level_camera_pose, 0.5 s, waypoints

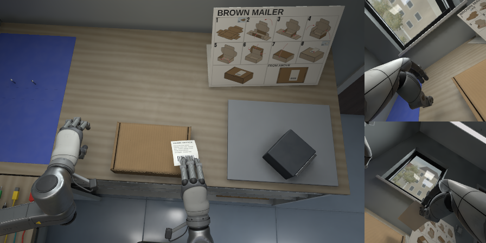R 14 837 167, -9 38 92, -3 -93 38, 0, tips 17 43 134, 24 56 135, 6 55 136, -12 51 130. L -293 854 246, -1 93 38, 2 38 -92, 45, tips 14 -20 134, 25 -81 136, 7 -81 135, -11 -82 131. Base. Camera 1882, 0 94 33, 100 0 0
R504709292491538592497407538000t500500500i500500500m500500500r500500500 L427713311499593538502538408045t500500500i500500500m500500500r500500500 B500500500

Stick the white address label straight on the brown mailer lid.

R478710292506538592502407538000t498509497i499496498m500496498 L426713311499593538502538408045t499500500
